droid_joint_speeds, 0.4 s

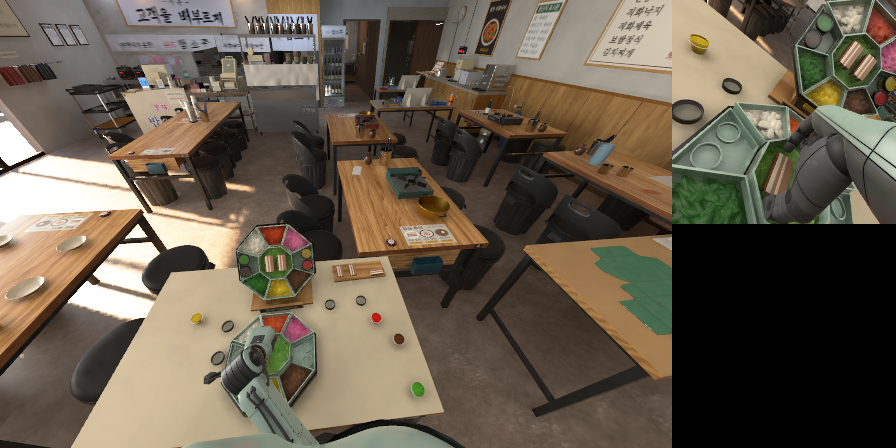R joints -86 -5 116 -24 -83 39, 181 432 857, 0 0 -100, 73 69 0, 46, tips 19 12 149, 19 104 150, 8 52 89, -14 49 79. Torso joints 694. Base. Head 38 40. Camera 97 52 1684, 60 47 -64, 61 -79 0

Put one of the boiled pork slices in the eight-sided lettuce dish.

[0.00, 0.02, 0.06, 0.00, -0.07, -0.03, 0.66, 0.003, 0.005, 0.000, 0.001, -0.011, 0.000, -0.002, 0.000, -0.016, 0.000, 0.001, -0.010, 0.000, 0.000, 0.000, 0.000, 0.00, 0.00]
